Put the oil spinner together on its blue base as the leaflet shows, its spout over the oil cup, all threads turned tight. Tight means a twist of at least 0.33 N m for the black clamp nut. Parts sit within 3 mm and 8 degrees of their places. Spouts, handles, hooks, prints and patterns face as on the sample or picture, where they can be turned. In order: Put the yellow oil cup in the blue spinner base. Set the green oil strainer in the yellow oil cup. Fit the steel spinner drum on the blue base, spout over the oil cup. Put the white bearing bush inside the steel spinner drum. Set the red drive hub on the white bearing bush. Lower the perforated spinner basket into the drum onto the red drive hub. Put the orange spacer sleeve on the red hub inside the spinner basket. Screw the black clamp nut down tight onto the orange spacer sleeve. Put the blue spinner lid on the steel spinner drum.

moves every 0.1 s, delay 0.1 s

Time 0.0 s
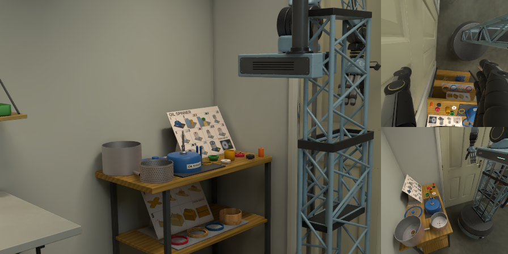C509 R679561781499600500432499427152t500408676i530590678m500590678r470590678e649380768

hold
R500502500
R500506500e500506500
R500512500e499512499
R500517499e498518499
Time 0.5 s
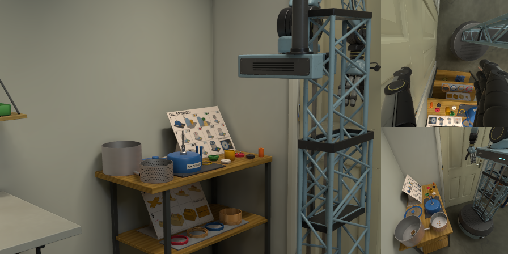C509 R679563782499600499432499427152t500408676i530590678m500590678r470590678e649382768

R500522499e501522500
R500527500e505526502
R500527500e505526502
R500524500e502523501
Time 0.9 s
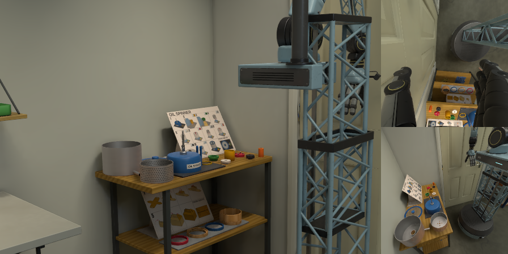C509 R679574781499600499432499427152t500408676i530590678m500590678r470590678e651392769

R499521500e500521500
R499520500e499520499
R500520500e499521499
R500522500e500522500
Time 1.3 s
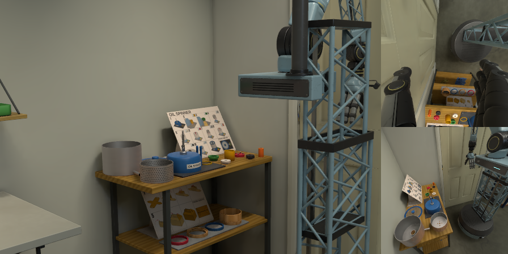C509 R679583781499600499432499427152t500408676i530590678m500590678r470590678e651401769

R500522500e501522500
R500521500e499521499
R500522500e499522499
R499523500e500523500
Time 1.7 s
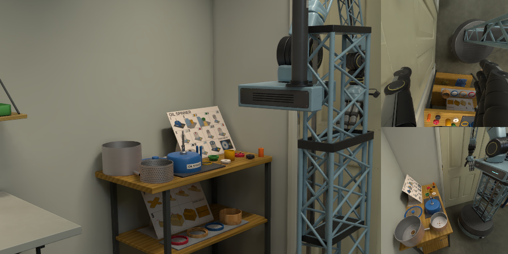C509 R679592781499600500432499427152t500408676i530590678m500590678r470590678e651410769

R500522500e499522500
R500521500e499522500
R500521500e499521500
R500521500e500521500
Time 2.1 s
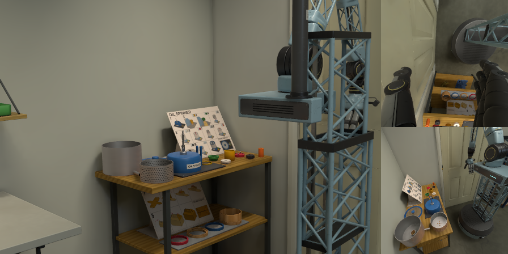C509 R679601781499600500432499427152t500408676i530590678m500590678r470590678e650419769

R500519500e498520499
R500514500e494516497
R500508499e494509498
R500502499e498503499
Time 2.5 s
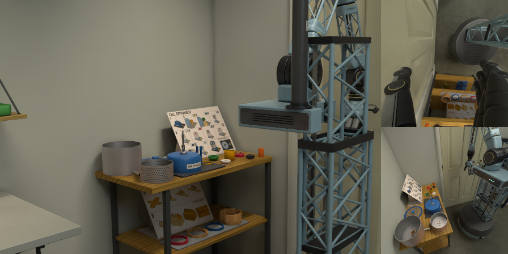C509 R679607781499600500432499427152t500408676i530590678m500590678r470590678e649426768

hold
hold
hold
R500501500
R498501502t500503500i500497500m500497500r500497500
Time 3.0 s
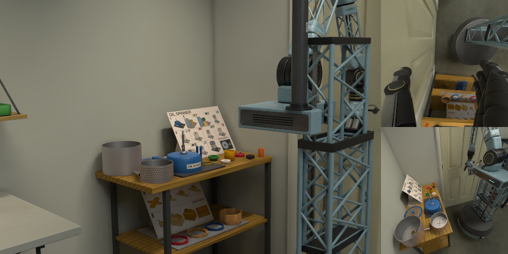C509 R679607781499600500432499427152t500408676i530590678m500590678r470590678e649426768

R494501504t500507500i500493500m500493500r500493500
R486500509t500510500i500490500m500490500r500490500
R477500514500499500500t500511500i500490500m500490500r500490500
R467501520500497500500t500509499i500490499m500490499r500490499
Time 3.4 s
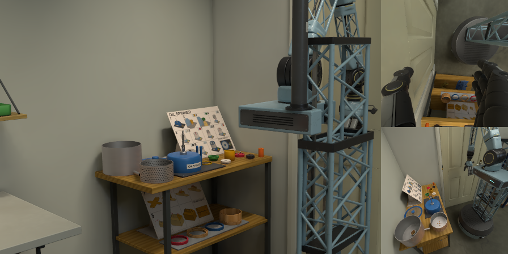C509 R675607784499600499432499427142t500416677i530581679m500581679r470581679e645426771

R458502525500494500500t500508499i500490499m500490499r500490499
R451501530500491500500t500506500i500489500m500489500r500489500
R448501532500489500500t500506500i500489500m500489500r500489500
R448500533500487500500t500507500i500489500m500489500r500489500
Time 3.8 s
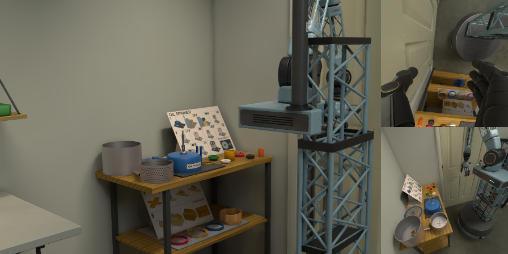C509 R657607795500600499439499421121t500425676i530569678m500569678r470569678e631426779

R450500533501485500500t500508500i500489500m500489500r500489500e466501512
R451500533501482501500t500508499i500489500m500489500r500489500
R453500533500481501500t500509499i500488500m500488500r500488500
R454499535500481501500t500509500i500488500m500488500r500488500
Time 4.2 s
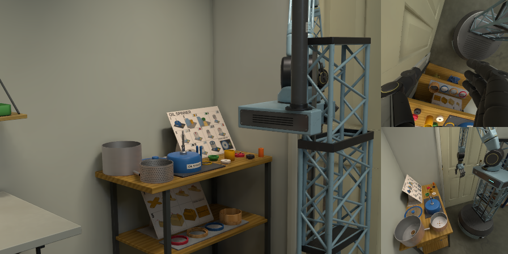C509 R637607808500600499458499409100t500433676i530556678m500556678r470556678e615426785

R455499535501480500500t500510500i500495500m500495500r500495500
R457499534501480500500t500510500i500495500m500495500r500495500
R457499533500479500500t500511500e473505507
R456499535500479501500t500510500e477506507
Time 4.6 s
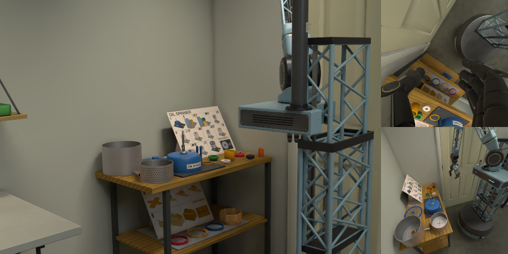C509 R619607823500600499486499401081t500443676i530547678m500547678r470547678e601428788

R457499535501479501500t500502500i500497500m500497500r500497500
R458499534501479500500t500510499i500493499m500493499r500493499e470508507
R457500535501479500500t500502500i500499500m500499500r500499500e470509507
R457500535501479500500t500504500i500499500m500499500r500499500
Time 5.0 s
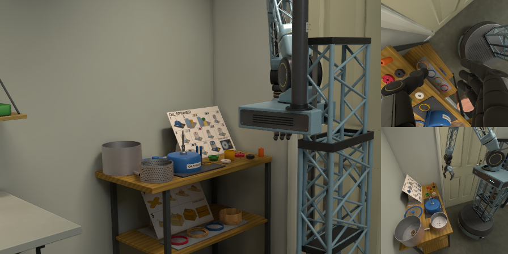C509 R601607837501600499516499401068t500451676i530542678m500542678r470542678e589432792

R457500535501480501500t500500501i500503500m500503500r500503500
R457500535500480501500i500502500m500502500
R456502536500481500500r500502500
R455503538501482500500e482516513
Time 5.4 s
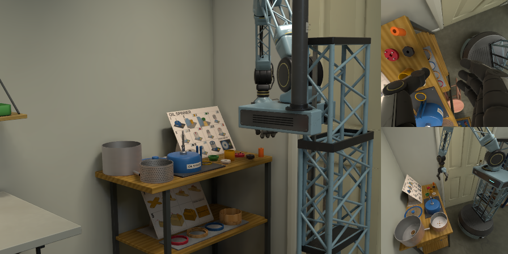C509 R583607852500600499544499410069t500452676i530544678m500544678r470544678e579437796

R454504537501484500500t500500499e484518514
R455506538501485501500e483521516
R454510538501487501500e480525517
R455516536501489500500e479529519
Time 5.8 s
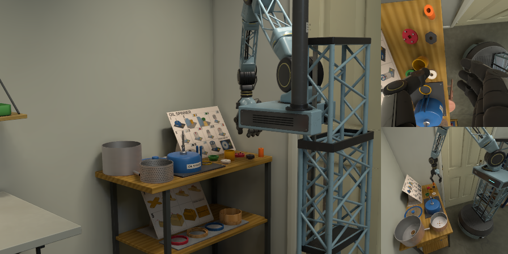C509 R565609867500600499563499423069t500453676i530544678m500544678r470545678e571446802

R460523532501492500500
R470526524501495501500
R483526513
R494520505
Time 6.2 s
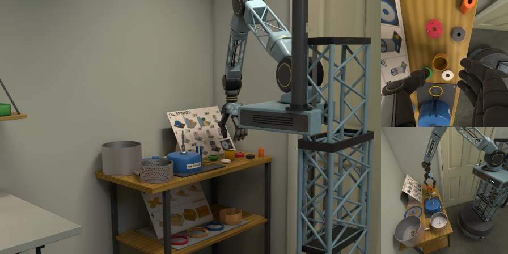C509 R550619879500600499571499430069t500452676i530544678m500544678r470545678e564458810

R499511501
R501505500
hold
R500501499500500500500
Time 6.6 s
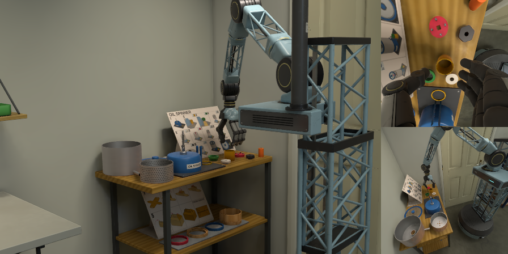C509 R549623880500600500571500430069t500452675i530544678m500544678r470545678e564461811

hold
R500500500
hold
hold
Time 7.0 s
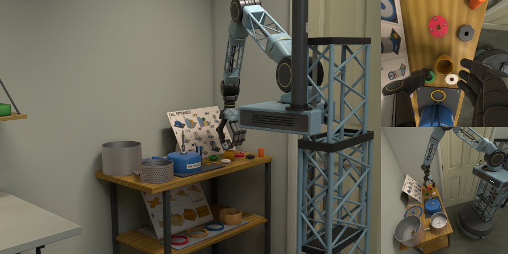C509 R549623880500600500571500430069t500452675i530544678m500544678r470545678e564461811

hold
R500502500
R500505499
R499509498
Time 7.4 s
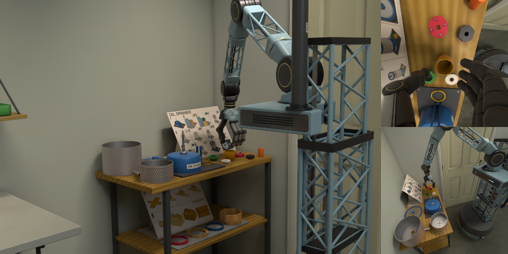C509 R549625880500600500571500430069t500452675i530544678m500544678r470545678e564461812

R499513498
R499518498
R499521499
R499521500
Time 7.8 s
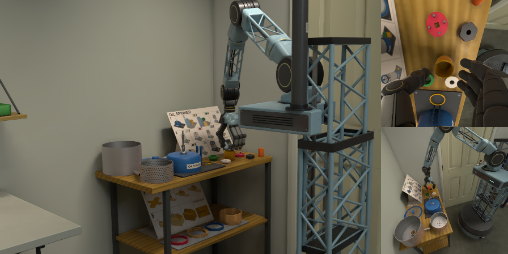C509 R549631879500600500571500430069t500453675i530544678m500544678r470545678e562466814

R500517500
R501512499
R500505500
R500502500
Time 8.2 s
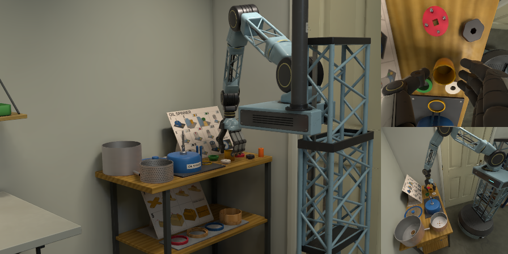C509 R549636879500600500571500430069t500453675i530544678m500544678r470545678e562470816

hold
hold
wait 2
R500501500t500503500i500497500m500497500r500497500
R500503499t500507500i500493500m500493500r500493500
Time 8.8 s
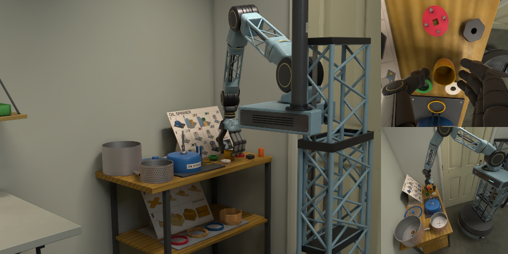C509 R549637879500600500571500430068t500453675i530544678m500544678r470545678e562470816

Rt500510500i500490500m500490500r500490500
Rt500512500i500488500m500488500r500488500
Rt500512500i500488500m500488500r500488500
Rt500499500i500488500m500501500r500488500
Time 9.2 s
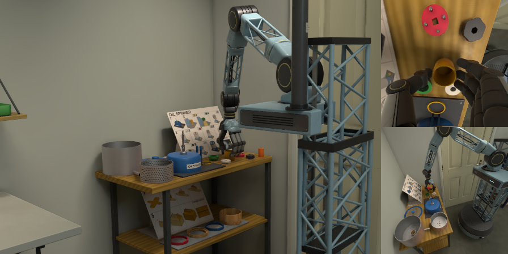C509 R549637879500600500571500430052t500461676i530532678m500536678r470532678e562470817

Ri500489500r500489500
Ri500489500r500489500
Ri500488500r500488500
R499499500t500505500i500500499m500497500r500500499
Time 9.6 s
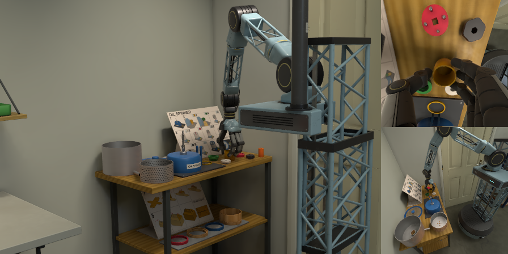C509 R549637879500600500571500430055t500459676i530520678m500537678r470520678e562470817

R499496500t500514497i500499498m500493499r500499498
R499492500t500522495i500498497m500490498r500497497
R499485499500499500500t500520495i500493497m500490498r500493497e503489495
R496478497500498499500t500519495i500491497m500487497r500490497e502484491
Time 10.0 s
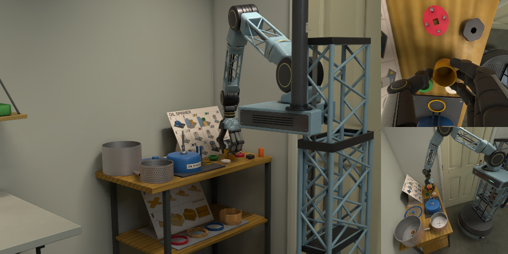C509 R548634879500600500571500430050t500464675i530521677m500537678r470522677e562468815

R489472493500496499500m500486497e498479486
R480471486500494500500i500492498e493478482
R470472479500491500500e488477478
R464476473499488499500
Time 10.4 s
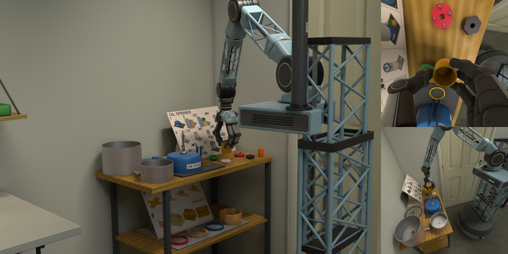C509 R541623874500600500577500436050t500464675i530520677m500537678r470521677e560459808

R457484468499486499500
R455494465499486499500
R457508466499488500500
R462517471499491500500
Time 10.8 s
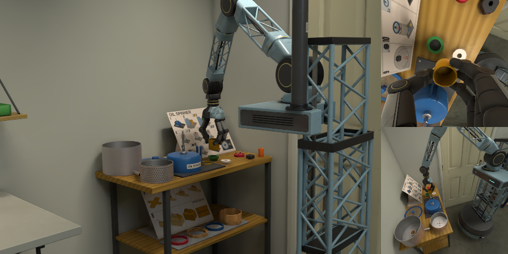C509 R523620860501600500588499452050t500464675i530520677m500537678r470521677e550455800

R475522482500495500500
R488521492500497500500e491513505
R497514498e499510507
R500507500e501505505
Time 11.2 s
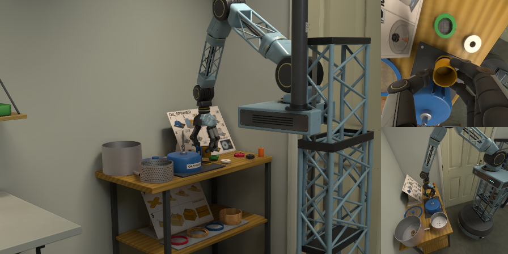C509 R516628855502600499590498457050t500464675i530520677m500537678r470521677e544460801

hold
hold
R501500501
hold
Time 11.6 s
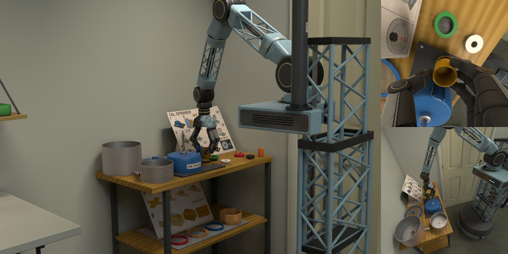C509 R516629855501600499590498457050t500464675i530520677m500537678r470521677e545460801

R500500500
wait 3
R500501499
R499502497
R499504496501500501500
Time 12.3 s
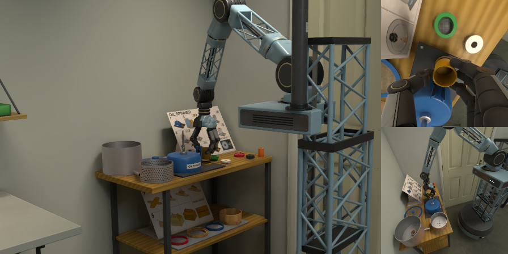C509 R516629855501600499590498457050t500464675i530520677m500537678r470521677e544461801

R499505497
R500505499
R500505499
R500506499
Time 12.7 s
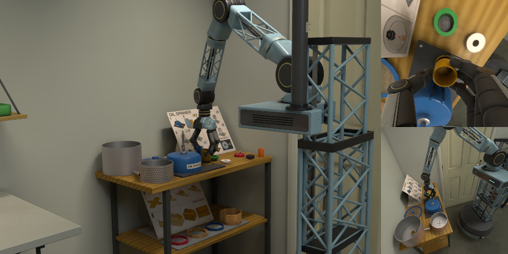C509 R516631854500600500590500457050t500464675i530520677m500537678r470521677e544462802

R500506499
R500505499
R500503499
R500502500
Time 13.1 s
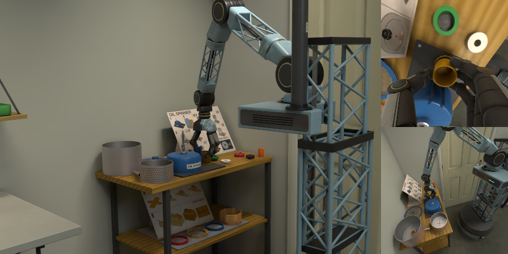C509 R516633854500600500590500457050t500464675i530520677m500537678r470521677e543463802

R500502500
R500503500
R500503500
hold
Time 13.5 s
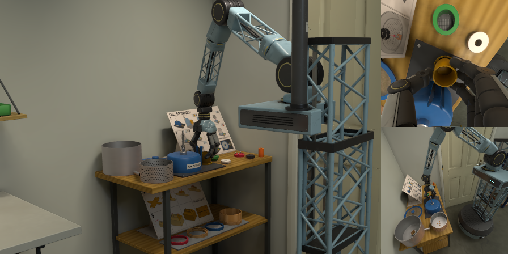C509 R516635854500600500590500457050t500464675i530520677m500537678r470521677e543464803

hold
R500501500
R500502500
R500502500
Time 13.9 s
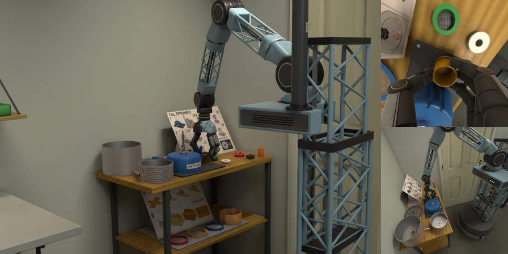C509 R516635854500600500590500457050t500464675i530520677m500537678r470521677e543464803

R500502500
R500503500
R500500500
hold
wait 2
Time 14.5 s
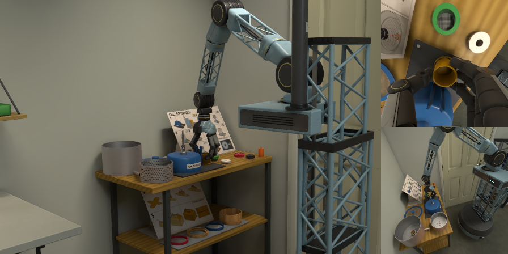C509 R516635854501600500590500457050t500464675i530520677m500537678r470521677e543464803

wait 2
R500499500t500516496i500494499r500493498
Rt500507498i500497499m500494499r500497499
Rt500499500i500500499m500500501r500499500
Ri500501500m500501500r500501500
Ri500501500
Rt500499500i500501500m500501500r500501500
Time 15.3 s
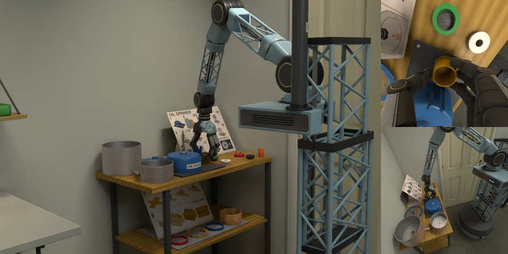C509 R516635854500600500590500457054t500462675i530521677m500539678r470523678e543464803

Ri500502500m500502500r500502500
Rt500494500i500508500m500506500r500507500
Rt500490500i500518500m500510499r500517500
Rt500488500i500526500m500511500r500525500
Rt500490500i500520500m500509500r500519500
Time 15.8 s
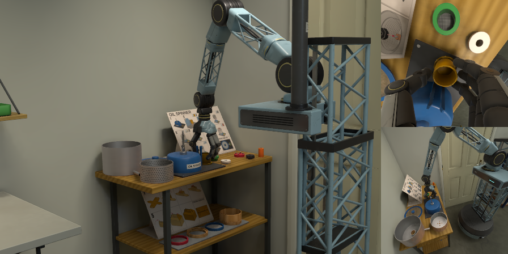C509 R516635854500600500590500457070t500454676i530536678m500547678r470537678e543464803

Rt500495500i500511500m500504500r500510500
Rm500501500
R500497500t500501501i500500501m500498500
R500492500t500502500m500497500
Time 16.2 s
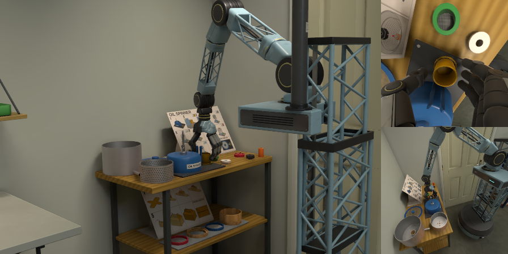C509 R516635854500600500590500457078t500449676i530547678m500550678r470546678e543464803

R500482500m500497500
R501473500m500497500
R503467504500497500500
R506466512500493500500
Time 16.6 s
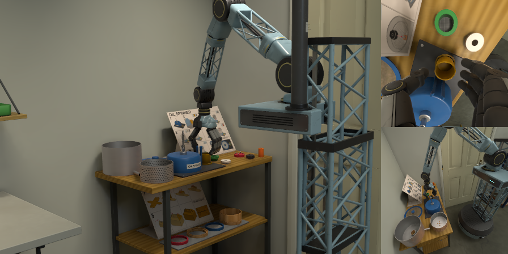C509 R516625854500600501591500458073t500451676i530546678m500548678r470546678e545457799

R511473524500488500500
R516485535499483500500
R519500541499479500500e528513528
R519513542500477500500e527522532
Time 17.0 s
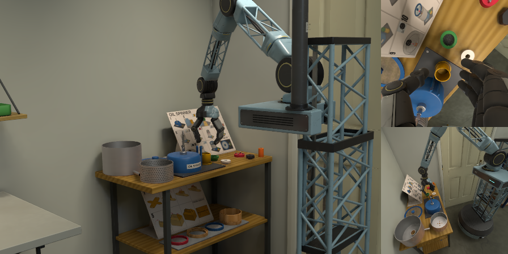C509 R522618867500600500598500480073t500451676i530546678m500547678r470546678e555456804

R516523537500478500500e521528531
R512530529500482500500e514531528
R508530519501488500500e507527521
R504525509501494500500
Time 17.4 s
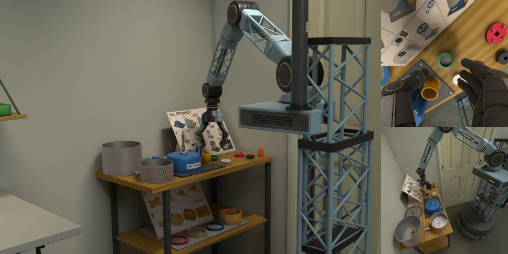C509 R528629879500600499600500506073t500451676i530546678m500547678r470546678e561468815

R501516502
R500509499
hold
hold
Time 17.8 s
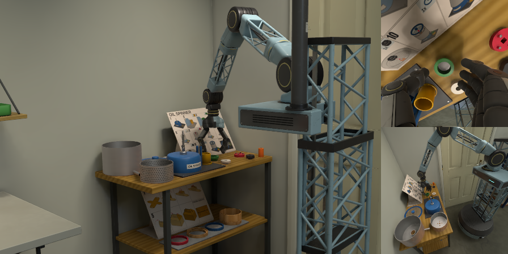C509 R528634880500600500600500507073t500451676i530546678m500547678r470546678e561472817

R499500500500499500500
hold
R500500500
hold
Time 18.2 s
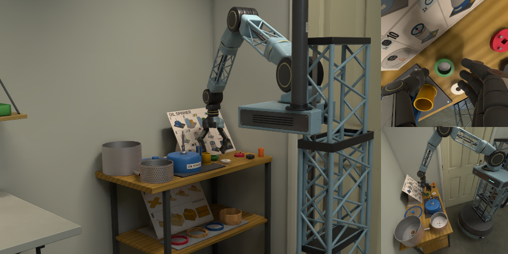C509 R528634880500600500600500508073t500451676i530546678m500547678r470546678e561472817

hold
hold
R500502500
R500505499
R500510499
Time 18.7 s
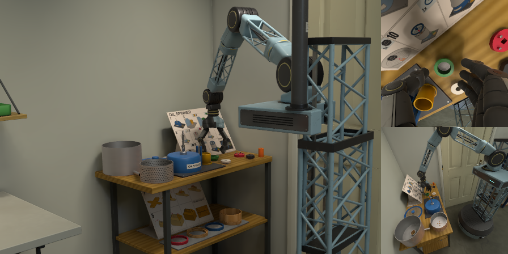C509 R528634880500600500600500508073t500451676i530546678m500547678r470546678e561472817

R500514499
R500516499
R500515500
R500510500
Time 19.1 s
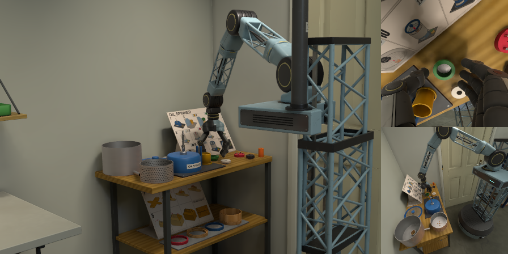C509 R528640880500600500600500508073t500451676i530546678m500547678r470546678e559477819

R500506500
hold
hold
R500500500
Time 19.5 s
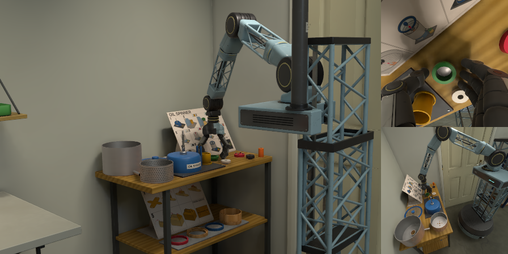C509 R528642880500600500600500508073t500451676i530546678m500547678r470546678e559478820

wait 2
R499500500t500504500i500496500m500496500r500497500
R499501500t500507500i500493500m500493500r500493500
Rt500510500i500490500m500490500r500490500
Rt500512500i500489500m500489500r500488500
